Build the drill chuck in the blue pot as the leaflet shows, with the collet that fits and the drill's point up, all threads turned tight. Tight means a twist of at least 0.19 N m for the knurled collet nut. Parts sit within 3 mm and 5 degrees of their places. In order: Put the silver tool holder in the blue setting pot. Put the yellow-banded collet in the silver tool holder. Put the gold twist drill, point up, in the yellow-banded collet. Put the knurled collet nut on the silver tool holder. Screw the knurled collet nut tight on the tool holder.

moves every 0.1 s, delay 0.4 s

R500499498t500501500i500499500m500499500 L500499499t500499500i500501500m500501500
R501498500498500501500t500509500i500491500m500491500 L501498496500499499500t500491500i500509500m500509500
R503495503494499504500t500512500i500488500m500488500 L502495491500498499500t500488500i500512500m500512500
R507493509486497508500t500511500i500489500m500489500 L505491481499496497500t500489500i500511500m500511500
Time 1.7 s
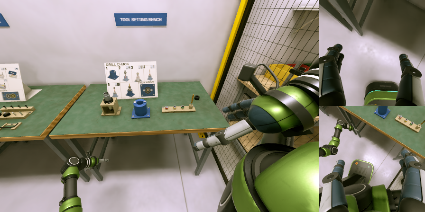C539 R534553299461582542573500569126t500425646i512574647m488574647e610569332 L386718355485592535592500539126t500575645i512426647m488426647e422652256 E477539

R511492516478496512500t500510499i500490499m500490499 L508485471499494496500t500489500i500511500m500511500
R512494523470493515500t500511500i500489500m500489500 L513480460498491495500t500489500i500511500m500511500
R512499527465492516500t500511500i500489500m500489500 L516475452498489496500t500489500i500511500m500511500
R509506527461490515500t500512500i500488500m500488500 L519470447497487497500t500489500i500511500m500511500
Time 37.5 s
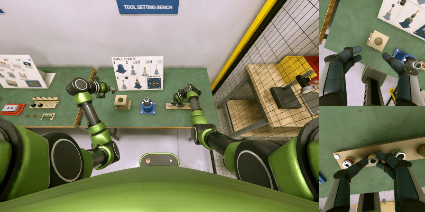C564 R537729370501600500600499491015t500484645i512518647m488516646e555647286 L415668358489594532594499534047t500533646i512469646m488469647e437653263 E500563

R482458498500496500500t500510496i500488496m500492497
R468455497500493500500t500512495i500487495m500491497
R457456495500491500500m500491497
R450458495500490500500
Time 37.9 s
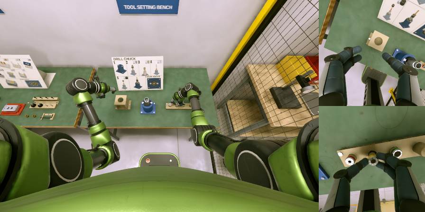C564 R537724370501600500600499491015t500485644i512518647m488516646e555647284 L415668358489594532594499534047t500533646i512469646m488469647e437653263 E500563

R447459494500489500500
R446459495499489501500
R446459495499489501500
R446458495499489501500
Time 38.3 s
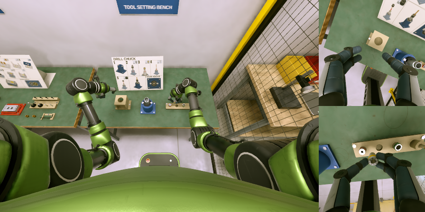C564 R529711370501600501600499498014t500485644i512518646m488515646e552648283 L415668358489594532594499534047t500533646i512469646m488469647e437653263 E500563

R446459494500488500500
R444461494500488500500
R443466494500488500500
R442473494500489501500
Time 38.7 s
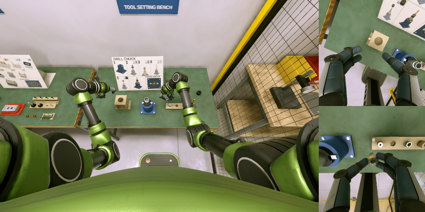C564 R511698368501600500600499510014t500485644i512518646m488515646e547647285 L415668358489594532594499534047t500533646i512469646m488469647e438653263 E500563

R444482494500490501500
R454495495500492501500
R466504496500494500500
R481512497
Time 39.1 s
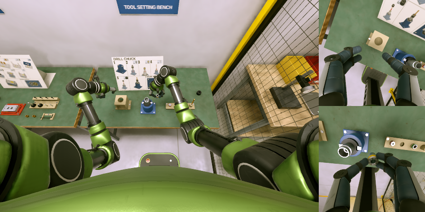C564 R493685367501600500597499523014t500485644i512518646m488515646e540643290 L415668358489594532594499534047t500533646i512469646m488469647e438653263 E500563

R492514498
hold
R501505499
hold
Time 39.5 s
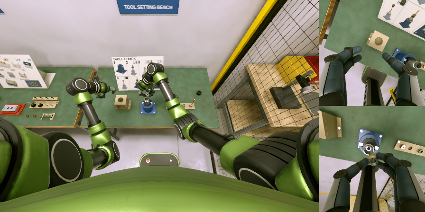C564 R477682365501600500595499532014t500485644i512518646m488515646e532639294 L415668358489594532594499534047t500533646i512469646m488469647e438653263 E500563

hold
hold
R501503498501500499500
R501506498502500498500
